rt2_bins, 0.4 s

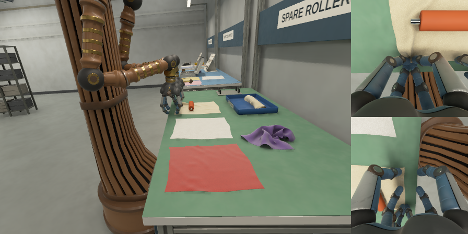R 320 -62 843, -3 12 -99, -70 71 11, 63, tips 0 -42 179, 41 0 179, 0 41 178, -40 0 179. L 334 102 841, -1 0 -100, 70 -72 -1, 10, tips 0 23 177, 12 3 177, 2 -7 182, -5 6 182. Base. Camera 434 -1132 1186, -9 93 -34, 100 7 -7

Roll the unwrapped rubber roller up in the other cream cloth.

0 128 134 129 128 128 128 173 128 128 128 128 128 128 128 128 128 128 128 128 128 128 128 128 128 128 255 128 128 128 128 128 128 128 128 128 128 128 128 128 128 128
